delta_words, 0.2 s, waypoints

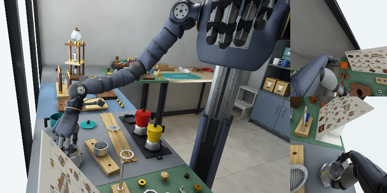R -233 466 604, 0 100 0, -12 0 -99, 59, tips 15 9 125, 24 82 126, 7 83 126, -10 40 66, -22 39 59. L 119 2 299, 0 100 0, 50 0 87, 96, tips 15 12 123, 21 -106 124, 4 -106 125, -13 -107 122, -28 -104 102. Base. Camera 538, 4 35 94, 99 -11 0

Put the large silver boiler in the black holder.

R right 0 close 16t502519498i499496499m499492498r500500497l501500498 L right 0 B500500500
